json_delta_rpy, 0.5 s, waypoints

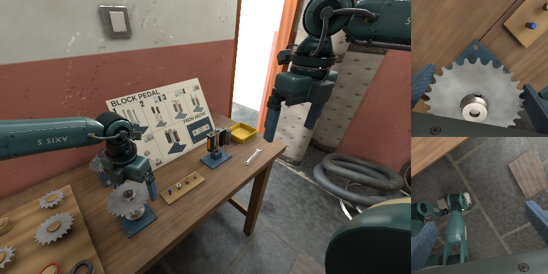R 335 -345 304, 0 0 -100, 0 -100 0, 110. L 496 8 98, 1 0 -100, -67 -74 0, 108. Base. Camera 110 -37 509, 75 -34 -56, -41 -91 0

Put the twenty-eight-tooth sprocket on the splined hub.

{"right": {"position": {"x": 0.0, "y": 0.1, "z": 0.0}}, "left": {"position": {"x": 0.1, "y": -0.1, "z": -12.3}, "grip": 0.90}, "base": {"forward": -0.1, "left": 0.1, "turn_left": 0.0}}
